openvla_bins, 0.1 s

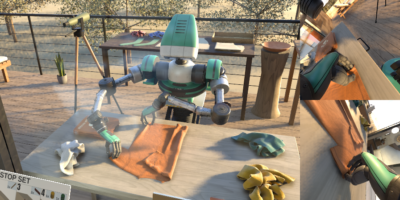R -194 290 1489, -5 100 7, 95 7 -30, 19, tips 15 30 125, 20 66 125, 4 61 126, -12 62 122, -28 66 109. L -3 140 1774, 5 89 45, 95 9 -30, 19, tips 15 -29 124, 21 -62 126, 4 -63 125, -12 -61 122, -28 -65 109. Base. Camera 1733, -4 -89 -45

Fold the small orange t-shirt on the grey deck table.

128 128 128 128 128 128 28 128 129 128 129 126 128 128 127 128 128 127 128 128 127 128 129 128 128 128 128 128 26 128 127 128 128 130 128 128 129 128 128 129 128 128 129 128 128 128 128
